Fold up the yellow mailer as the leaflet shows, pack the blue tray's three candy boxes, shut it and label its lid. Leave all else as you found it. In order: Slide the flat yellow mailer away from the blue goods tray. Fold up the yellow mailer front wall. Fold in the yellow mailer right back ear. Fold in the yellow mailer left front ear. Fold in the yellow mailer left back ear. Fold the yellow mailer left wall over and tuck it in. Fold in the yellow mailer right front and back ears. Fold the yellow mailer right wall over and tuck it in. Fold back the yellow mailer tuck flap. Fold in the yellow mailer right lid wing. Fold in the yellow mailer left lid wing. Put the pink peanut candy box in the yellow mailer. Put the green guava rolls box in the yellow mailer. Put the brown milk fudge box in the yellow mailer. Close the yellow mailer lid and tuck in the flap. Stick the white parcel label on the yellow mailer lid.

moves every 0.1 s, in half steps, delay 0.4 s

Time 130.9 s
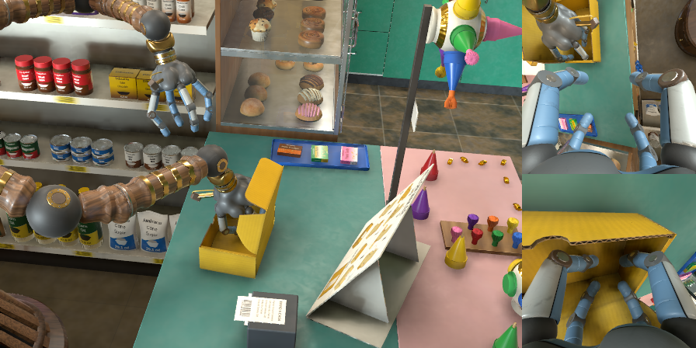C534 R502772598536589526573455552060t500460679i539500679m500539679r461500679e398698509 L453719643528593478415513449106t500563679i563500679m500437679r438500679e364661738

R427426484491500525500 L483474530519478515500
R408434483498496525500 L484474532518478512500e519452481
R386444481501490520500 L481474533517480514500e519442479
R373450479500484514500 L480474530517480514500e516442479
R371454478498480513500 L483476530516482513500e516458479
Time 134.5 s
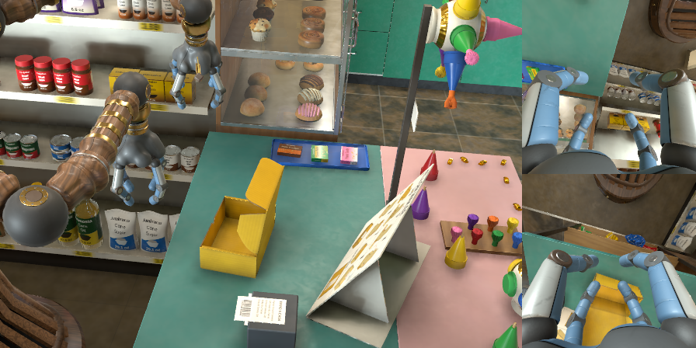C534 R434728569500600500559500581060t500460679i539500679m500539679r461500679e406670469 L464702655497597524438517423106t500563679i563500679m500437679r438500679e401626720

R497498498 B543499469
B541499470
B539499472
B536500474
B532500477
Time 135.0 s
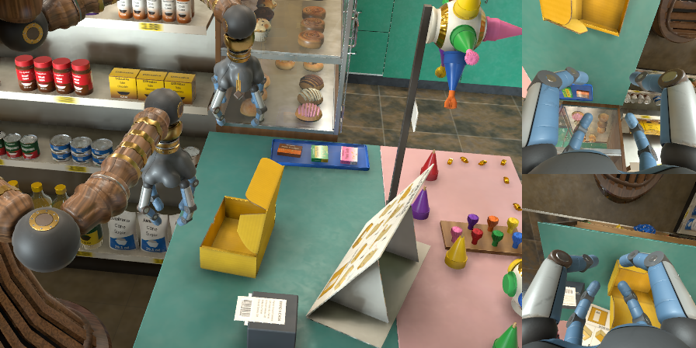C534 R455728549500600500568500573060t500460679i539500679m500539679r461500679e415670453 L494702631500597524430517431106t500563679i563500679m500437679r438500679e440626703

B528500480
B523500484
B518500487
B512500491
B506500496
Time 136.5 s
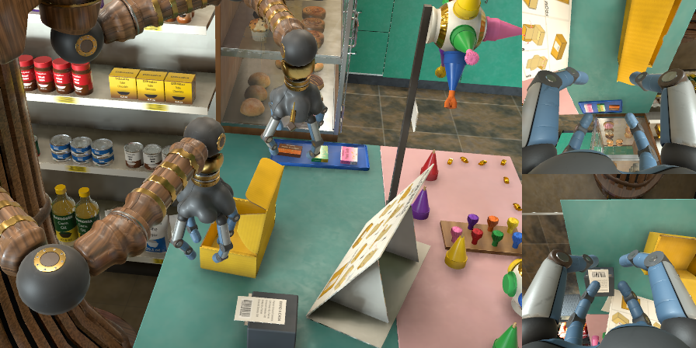C534 R477728521500600500578500562060t500460679i539500679m500539679r461500679e423670432 L528702596504597524420517442106t500563679i563500679m500437679r438500679e485626675

L548546598e474530550
L550550602e475528546
L551548605e475530541
L551546605e476528537
L551544605e480530530
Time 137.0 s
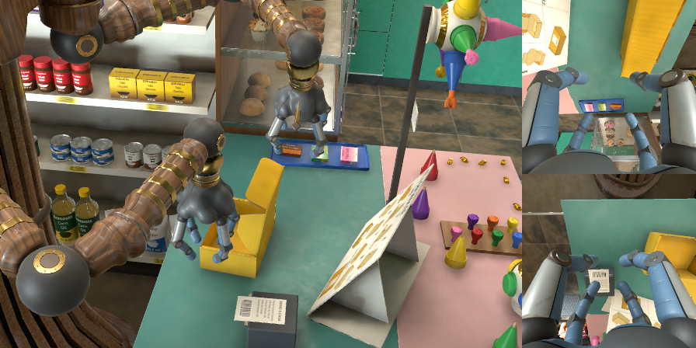C534 R477728520500600500578500562060t500460679i539500679m500539679r461500679e424670432 L532706604504597524420517442106t500563679i563500679m500437679r438500679e483629681

L549544604e484532525
L549546604e487534520
L551546605e490534515
L551546605e493530510
L551546605e497530505
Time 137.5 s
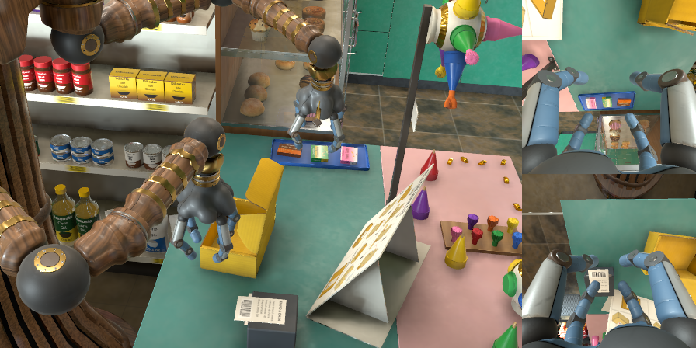C534 R477728520500600500578500562060t500460679i539500679m500539679r461500679e423670432 L547720634503597524420517442106t500563679i563500679m500437679r438500679e475637693

L551544605e503538499
L549546604e510542492
L550546602e511540486
L550548602e520542477
L550546599e526542467
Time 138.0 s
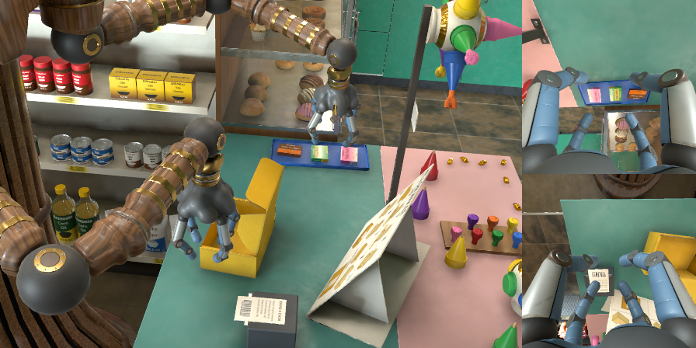C534 R477728521500600500578500562060t500460679i539500679m500539679r461500679e423671432 L562734664503597524420516442106t500563679i563500679m500437679r438500679e471645698

L545546592e531550460
L537538574e534542455
L526534552e531534456
L514516526502500497500
hold
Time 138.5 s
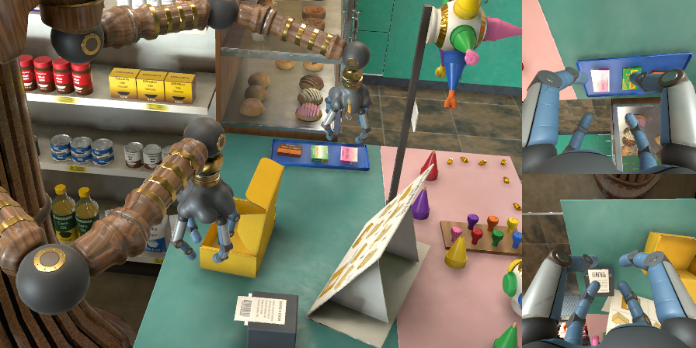C534 R477729521500600500578500562060t500460679i539500679m500539679r461500679e423671432 L577748693502597523420516442106t500563679i563500679m500437679r438500679e474656694

hold
hold
hold
hold
hold
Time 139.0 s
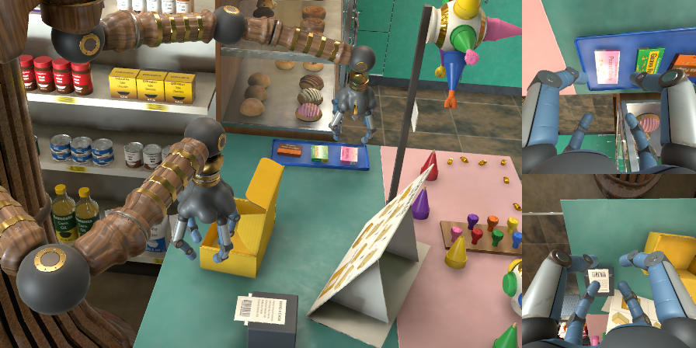C534 R477728520500600500578500562060t500460679i539500679m500539679r461500679e423670432 L584755706503597523420516442106t500563679i563500679m500437679r438500679e479662688

L501496496
hold
hold
hold
L498520506
L500544512500498500500
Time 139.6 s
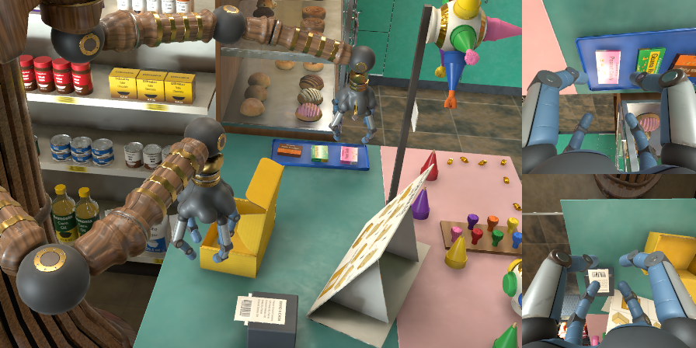C534 R477728521500600500578500562060t500460679i539500679m500539679r461500679e423670432 L584755706504597524420517442106t500563679i563500679m500437679r438500679e479662687

L501554513
L500552514
L498544511
L497534505
L496528499
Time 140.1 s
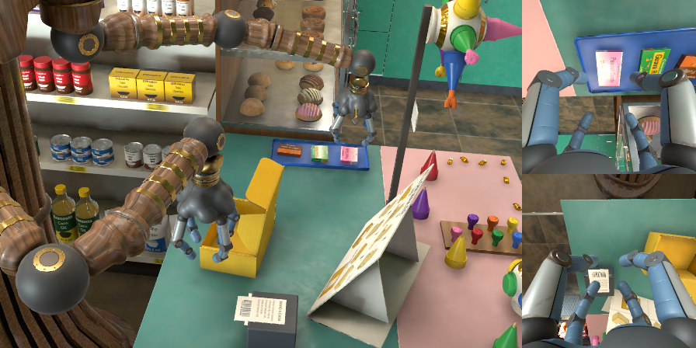C534 R477728520500600500578500562060t500460679i539500679m500539679r461500679e423670432 L585760707503597524421517441106t500563679i563500679m500437679r438500679e480666684

L497524498t500497500i497500500m500503500r503500500
L494512498t500491500i491500500m500509500r509500500
L494500498t500488500i488500500m500512500r512500500
Lt500488500i488500500m500513500r512500500
Lt500498500i498500500m500502500r502500500
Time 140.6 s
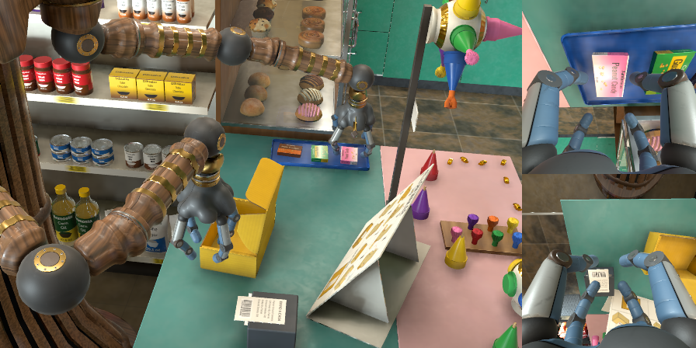C534 R477728521500600500578500562060t500460679i539500679m500539679r461500679e423670432 L585773710503597524421517441106t500563679i563500679m500437679r438500679e484674676

Lt500496498i494501498m500506498r506500498
Lt500494498i490501497m500509497r509500497
Lt500491498i488501497m500512497r512500497
L495492497m500508498r508500498
L495472497t500492498i489505498m500506499r506500499
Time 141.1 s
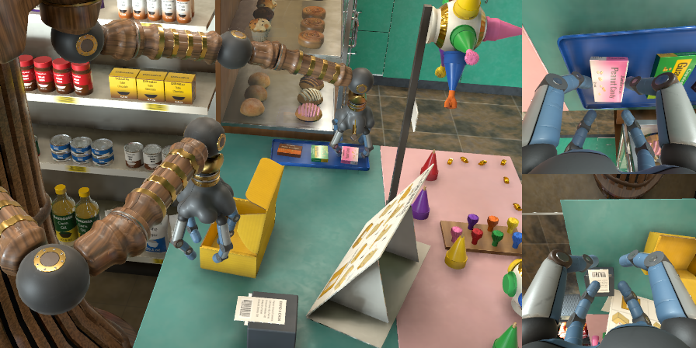C534 R477728521500600500578500562060t500460679i539500679m500539679r461500679e423670432 L585775710503597523421517441082t500551679i552499679m500450679r450500679e484676675

L491454496t500492498m500504499r504500499
L473458487i490507497e477468550
L457474474
L451482473i490508497
L447482468
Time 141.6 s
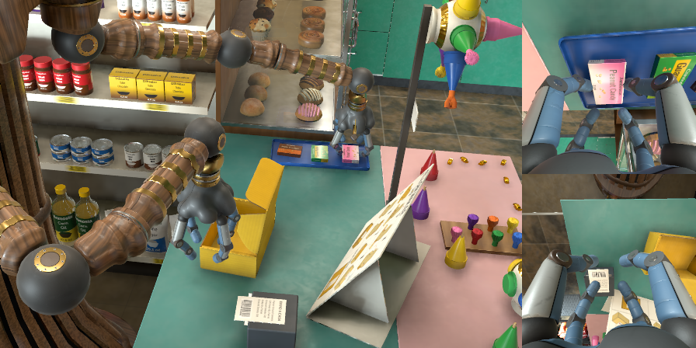C534 R477728520500600500578500562060t500460679i539500679m500539679r461500679e423670432 L586773710503597524421517441068t500548678i547496678m500460676r461500676e483675677

L435484457
L422482451e457478551
L412482445e454474549
L402480438i490509497e451478547
L394480431e451484542
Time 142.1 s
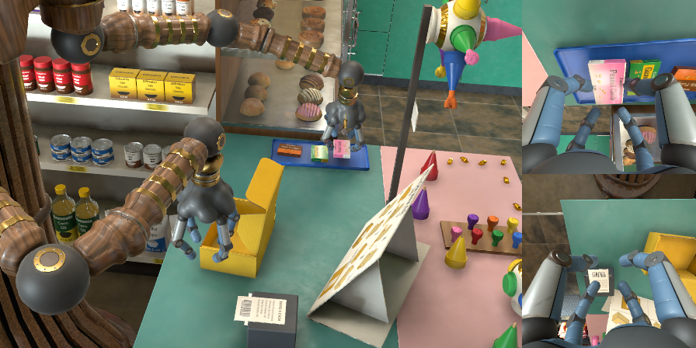C534 R477728521500600500578500562060t500460679i539500679m500539679r461500679e423670432 L575766704504597525421518442065t500547678i547496678m500463675r463500675e472667695

L390480426e455486535
L390482424e463486528
L389482421e469486523
L392480420i491510497e475492517
L393478419e480496513
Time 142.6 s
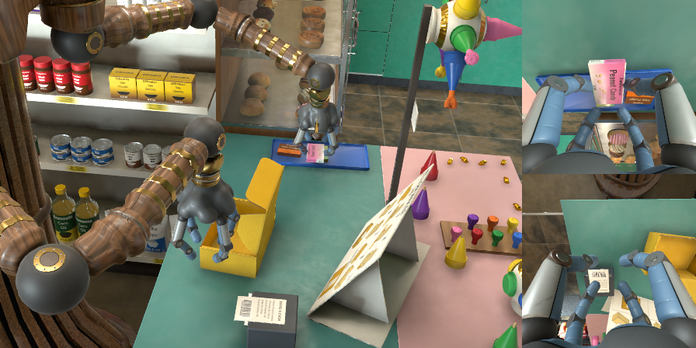C534 R477728520500600500578500562060t500460679i539500679m500539679r461500679e423670432 L550762688505597525421519442065t500547678i547496678m500463675r463500675e456659711

L394478417e492496505
L396480413
L401478410499500502500e513504492
L405476407e523504486
L410478401499500502500e536516478
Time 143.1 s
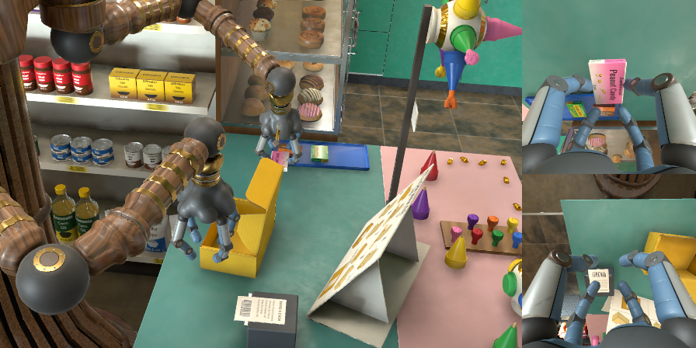C534 R477728520500600500578500562060t500460679i539500679m500539679r461500679e423670432 L520756666505597524421519442065t500548678i547497678m500463675r463500675e446655718

L420480393498500499500e555522464
L434480385498502496500e574526445
L454484377497502493500e590536425
L477492370496504488500e598540409
L500504369497508479500e600542394
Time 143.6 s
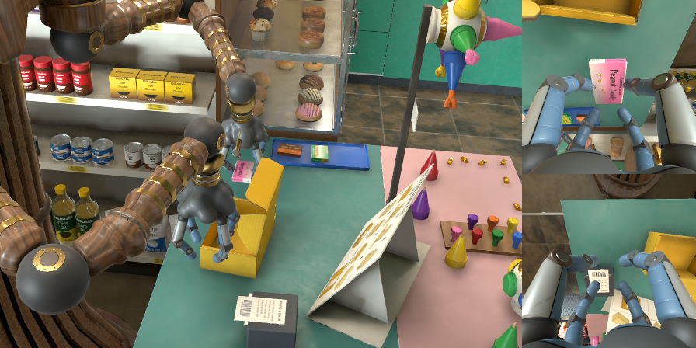C534 R477728520500600500578500562060t500460679i539500679m500539679r461500679e423670432 L494751641505597524421519442065t500548678i548497678m500463675r463500675e448656716

L513516374494510472500e586544394
L516524391492510471500e565542404
L512522419495508475500e546532425
L506510458495506485500
hold
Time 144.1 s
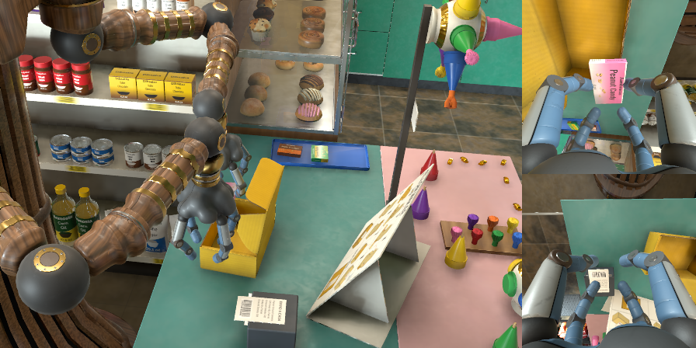C534 R477728520500600500578500562060t500460679i539500679m500539679r461500679e423670432 L485748607518596522422527444065t500548678i548497678m500463675r463500675e473665695

hold
hold
hold
hold
L499500502
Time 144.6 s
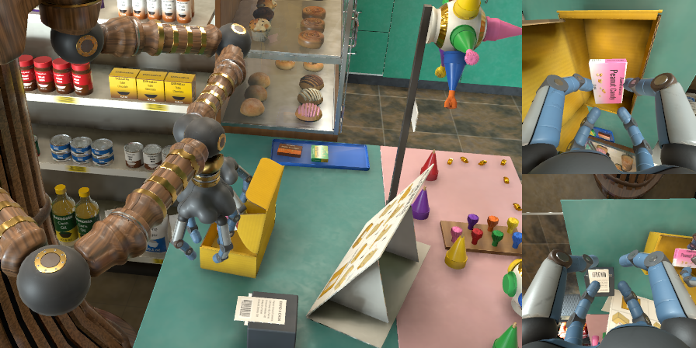C534 R477728520500600500578500562060t500460679i539500679m500539679r461500679e424670432 L488753589535592517424538447065t500548678i548497678m500463675r463500675e483672678

hold
hold
hold
L519524493501500498500
L538548489
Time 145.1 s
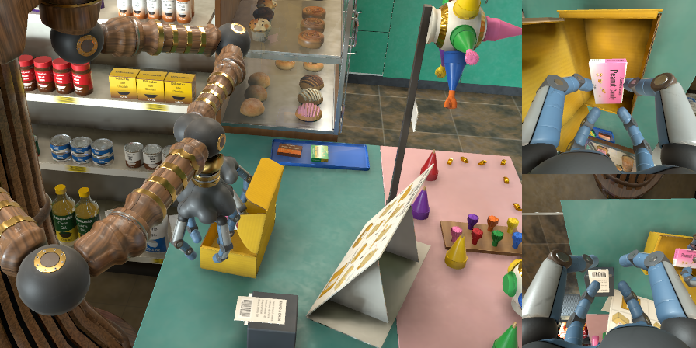C534 R477728520500600500578500562060t500460679i539500679m500539679r461500679e423670432 L489753590535592516424538448065t500548678i548497678m500463675r463500675e483672679

L535556490502500511500e504516486
L520554491505500525500
L509550497506500530500
L501548498505500529500
L498538499502500518500
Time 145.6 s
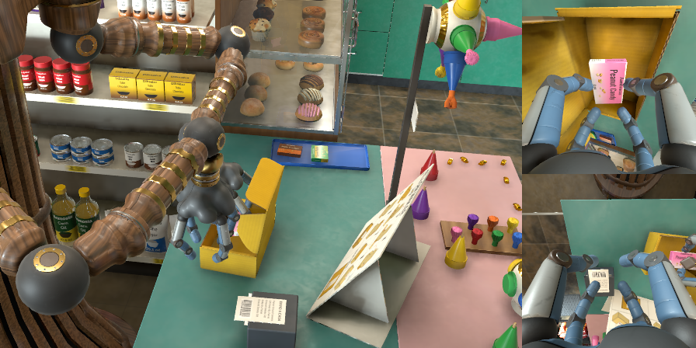C534 R477728520500600500578500562060t500460679i539500679m500539679r461500679e423670432 L493758589536592517424539448065t500548678i548497678m500463675r463500675e483674678

L498528499501500506500t500494498i492504498
L498514499t500498499i497502499e503504492
Lt500501500i501500500m500499500r499500500
L498498499500500500500t500502500m500498500r498500500
Lt500502500i502501500m500497500r497500500
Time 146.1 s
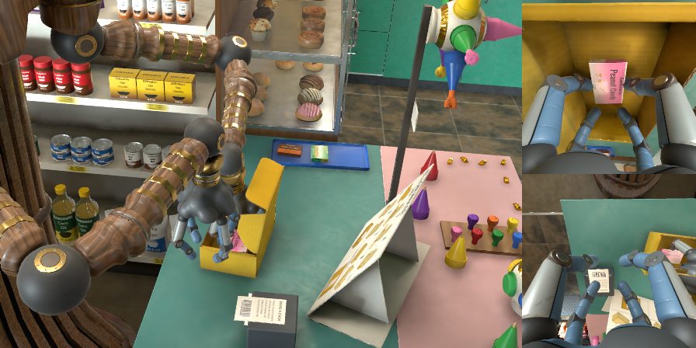C534 R477728520500600500578500562060t500460679i539500679m500539679r461500679e424670432 L496773588513597522417522449065t500548678i548497678m500463675r463500675e484680674

Lt500503500i502501500m500497500r497500500
Lt500507500i505502500m500491501r491500501
Lt500510500i508503500m500487502r487500502
Lt500510501i508504500m500487503r487500503
Lt500509501i507503500m500490502r490500502
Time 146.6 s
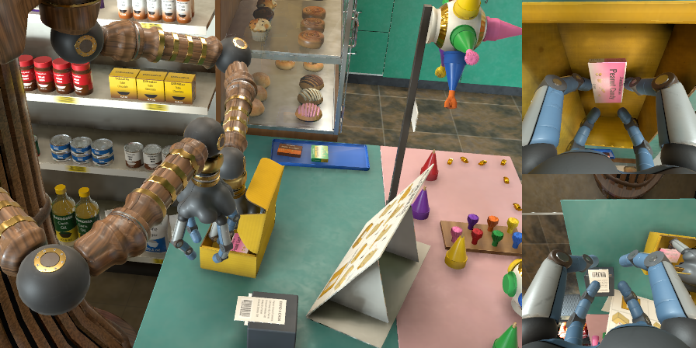C534 R477728520500600500578500562060t500460679i539500679m500539679r461500679e423670432 L496775588512597522417522449068t500549678i550496678m500461675r462500675e484680673

Lt500507502i505502501r494500502
Lt500503502i500500501m500497501
Lt500500501i497499500m500502500r502500500
Lt500496499i491498498m500508499r508500498
L499498502t500492498i487499497m500512497r512500497
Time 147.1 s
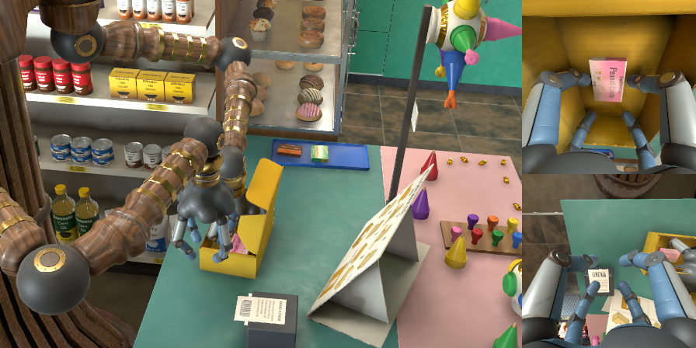C534 R477728520500600500578500562060t500460679i539500679m500539679r461500679e423670432 L496775588512597522417522449091t500557678i558501678m500447678r447500678e484680673

L497478501500500493500t500499500i500499500m500497500r496500500
L496454499498500484500t500502501
L492440502495500471500m500491502r491500502
L484436502492500461500e499474516
L467432507493500474500e499470516
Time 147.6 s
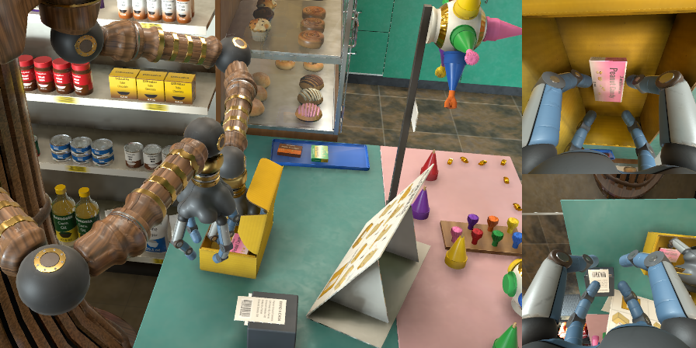C534 R477728520500600500578500562060t500460679i539500679m500539679r461500679e423670432 L496775588512597522417521449084t500554678i553500678m500451677r451500677e484680673

L453432517499498494500t500503500i503500500m500496500r497500500e497474515
L452448545504490517500t500507500i507500500m500493500r493500500e482478536
L459470578507482533500e460480565
L472486608505484529500e432472597
L484498628502490518500e411466607
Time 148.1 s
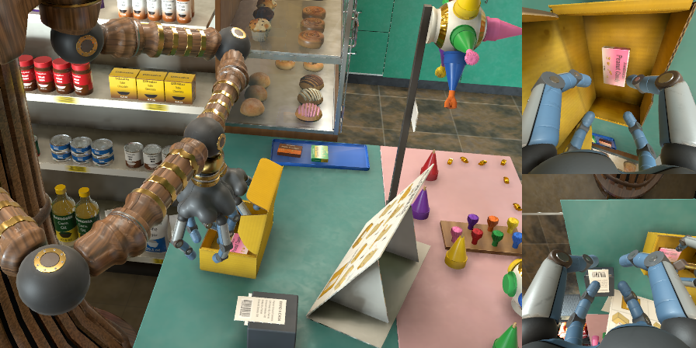C534 R477728521500600500578500562060t500460679i539500679m500539679r461500679e423670432 L493759589534593516424538447092t500556679i556500679m500444679r444500679e483673678

L496504634502494511500e400462606
L513504630502496508500e398456594
L531504625503496507500e408454576
L545504622503496507500e416464560
L554504619e429468542
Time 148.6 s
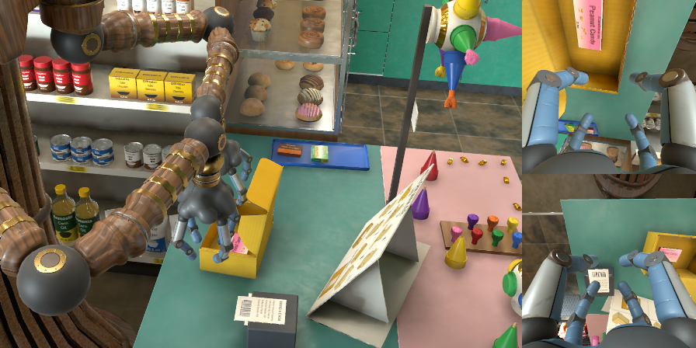C534 R477728521500600500578500562060t500460679i539500679m500539679r461500679e423671432 L483751613514597522424525440105t500563679i563500679m500438679r437500679e467665700

L562504614501498503500e448468528
L569506610501498503500e465480518
L577504605502498501500e483486508
L582504601502498501500
L588504596
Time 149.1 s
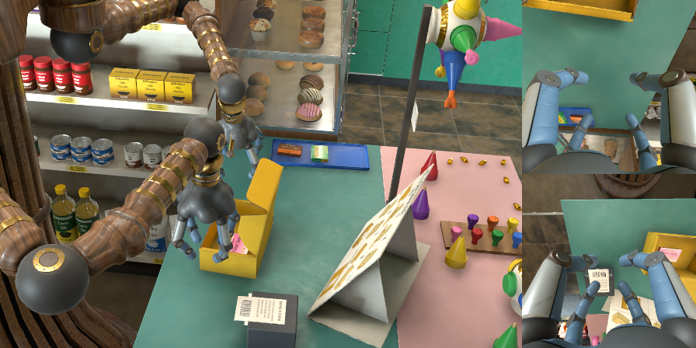C534 R477728520500600500578500562060t500460679i539500679m500539679r461500679e423671432 L493753648507597523424520438106t500563679i563500679m500438679r437500679e441654720

L593502592503500499500e525506488
L596506587503500499500e542506480
L600506582e547512476
L603506577501498498500e556522469
L605506573503498499500e567522460
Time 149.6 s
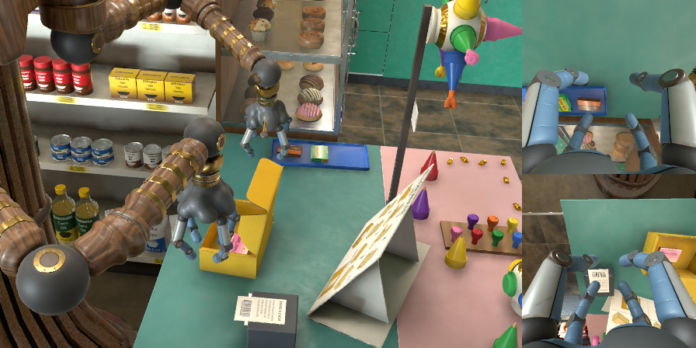C534 R477728520500600500578500562060t500460679i539500679m500539679r461500679e423671432 L515755678503597523425518437106t500563679i563500679m500438679r437500679e436651723

L602512567e571530453
L591510554e567530453
L572514540501500498500e559530453
L540508519
hold
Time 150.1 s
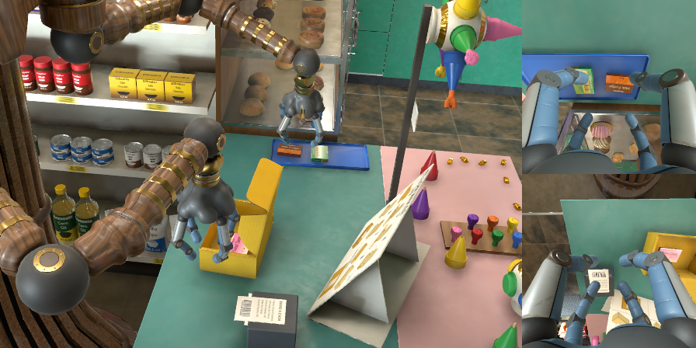C534 R477729521500600500578500562060t500460679i539500679m500539679r461500679e423671432 L544758702501597523425516436106t500563679i563500679m500438679r437500679e449654716

hold
L496498495
hold
hold
hold
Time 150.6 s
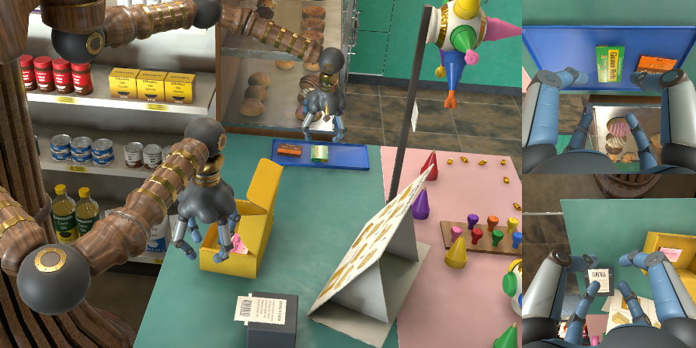C534 R477728521500600500578500562060t500460679i539500679m500539679r461500679e423671432 L560760712501597523425516436106t500563679i563500679m500437679r437500679e460659708

L498498496
hold
hold
hold
L498522499
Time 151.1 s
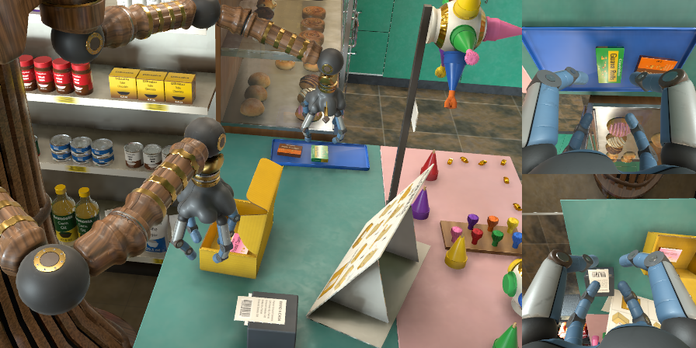C534 R477728520500600500578500562060t500460679i539500679m500539679r461500679e423671432 L560760712501597524425517436106t500563679i563500679m500437679r437500679e460659708

L497548501
L497552501
L498540499
L496532499
L496526499t500498500i498500500m500503500r503500500e508516488
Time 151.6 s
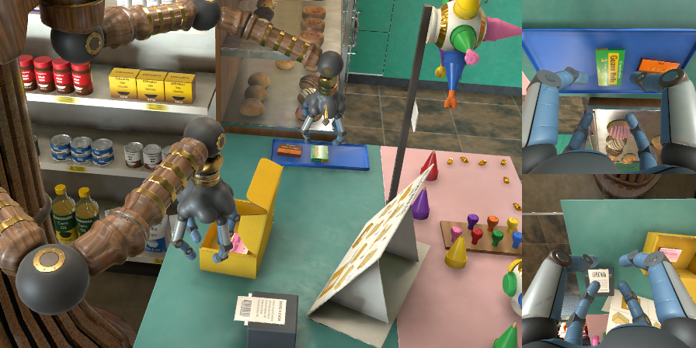C534 R477728520500600500578500562060t500460679i539500679m500539679r461500679e423671432 L560764711501597524425517436106t500563679i563500679m500437679r437500679e460661708

L498512499t500492500i492500500m500508500r508500500
Lt500489500i489500500m500512500r512500500
Lt500489500i489500500m500512500r512500500
Lt500490500i489500500m500511500r511500500
Lt500497500i496500500m500504499r504500499
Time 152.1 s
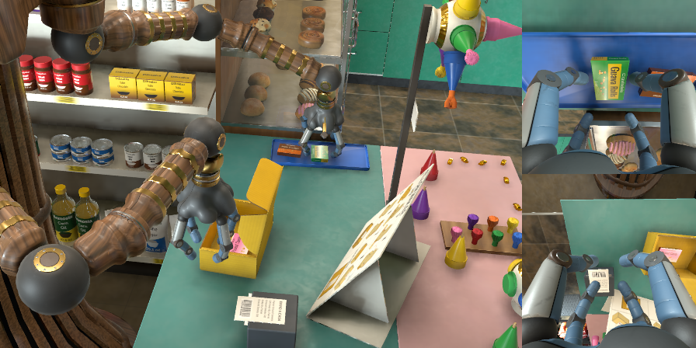C534 R477728520500600500578500562060t500460679i539500679m500539679r461500679e423671432 L560775712502597523425517436104t500562678i562500678m500439679r438500679e461668705

Lt500496499i493501498m500506498r506500498
Lt500494498i490503497m500507497r507500497
L497494498
L497474498t500491498i489504497m500508498r508500498
L492454495
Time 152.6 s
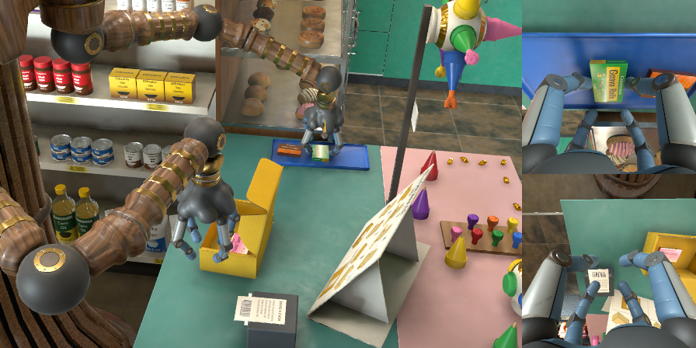C534 R477728521500600500578500562060t500460679i539500679m500539679r461500679e423671432 L560775712501597523425516436077t500550679i551498679m500453678r453500678e461668705

L463452473
L430462447i490507497e463466535
L410468429e457464537
L400472418e458472532
L399474413e461476527
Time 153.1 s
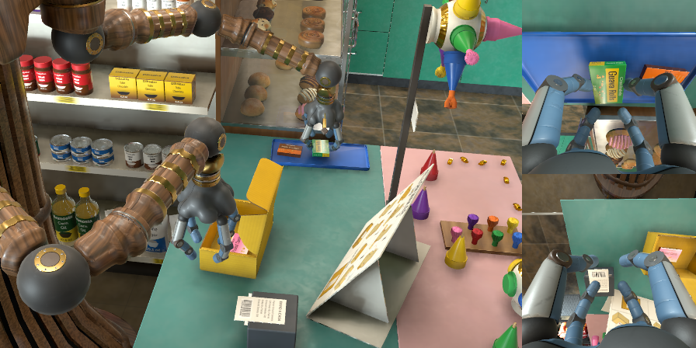C534 R477728521500600500578500562060t500460679i539500679m500539679r461500679e423671432 L558769710502597524425517436065t500547678i548496678m500462675r462500675e460665707

L400476411499500502500e467480521
L401478410i490508497e477490514
L401478410e481490511
L405476407e492492505
L406478403e504498498
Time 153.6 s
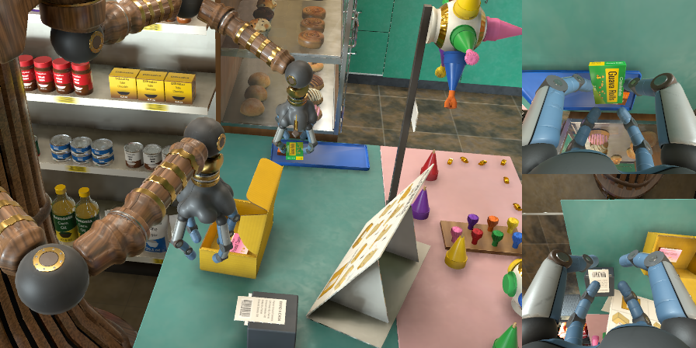C534 R477728520500600500578500562060t500460679i539500679m500539679r461500679e423670432 L533761689503597525425518436064t500547678i548496678m500463675r463500675e446655718

L410478401e514500493
L413480398499500502500i490509498e526506486
L418478394e537512479
L422478389499500502500e550520471
L432480384498502499500e566524457
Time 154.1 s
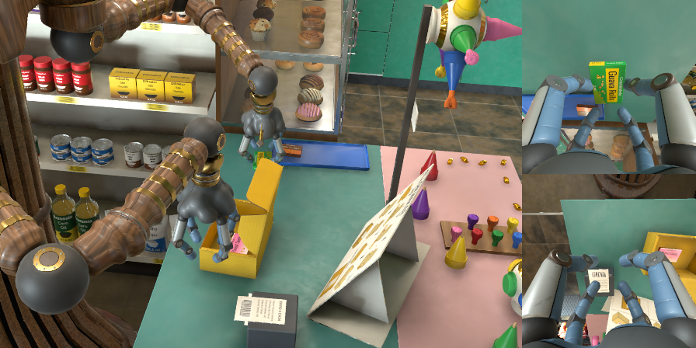C534 R477728521500600500578500562060t500460679i539500679m500539679r461500679e423670432 L507755664503597525425518436064t500547678i548496678m500463675r463500675e441652721

L443486379498502496500e580532443
L460488374497504493500e593536422
L477492370498506489500e601538408
L496500371498508482500e599540395
L508510374496512473500e589542389
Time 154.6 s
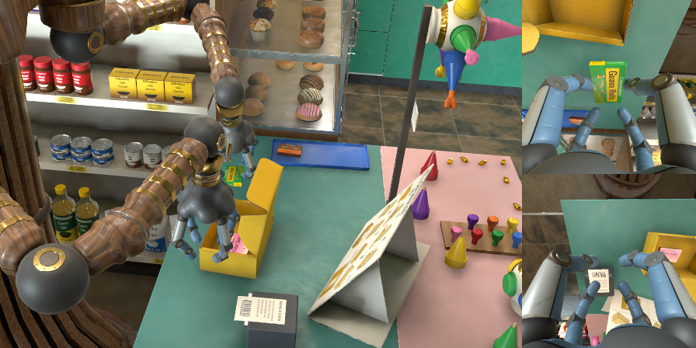C534 R477728521500600500578500562060t500460679i539500679m500539679r461500679e423671432 L487750634505597524425520437065t500547678i548497678m500463675r463500675e451655714

L514516387495514471500e573536395
L513518406494512472500e553532411
L506512447496508483500
L501502484
L500498500
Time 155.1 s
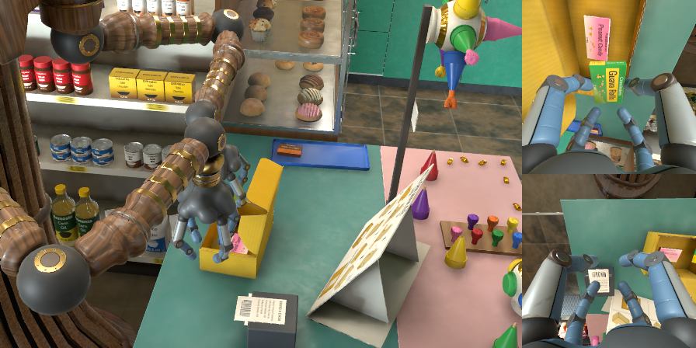C534 R477728520500600500578500562060t500460679i539500679m500539679r461500679e424671432 L485751598524595521424532443065t500547678i548497679m500463675r463500675e478665688

hold
L499498502498500499500
hold
L507510497
L526530493499500497500
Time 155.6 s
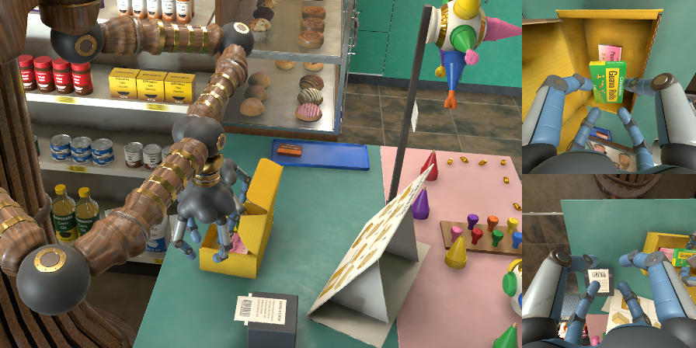C534 R477728521500600500578500562060t500460679i539500679m500539679r461500679e424670432 L487753588534592518425538446065t500547678i548497679m500463675r463500675e485670675

L534542491
L529546492502500508500e503512492
L519546496503500521500e503510488
L508546498505502532500e503512488
L501536498506502530500
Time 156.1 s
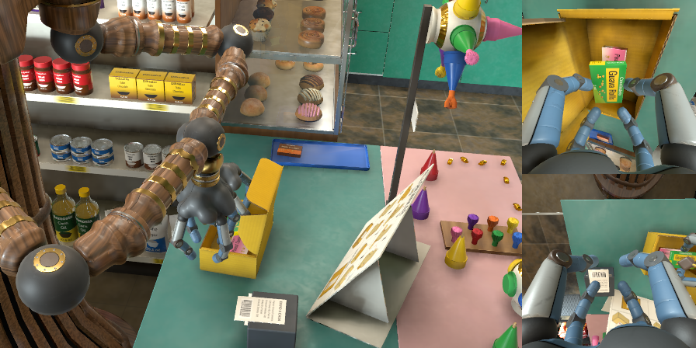C534 R477728520500600500578500562060t500460679i539500679m500539679r461500679e423670432 L492758588535592518426539445065t500547678i548497679m500463675r463500675e485671675

L499524497502500518500
L498514499500500507500t500496499i494504498
Lt500501500i499500500
L497498501500500500500i501500500m500499500r499500500
Lt500502500i502501500m500498500r498500500
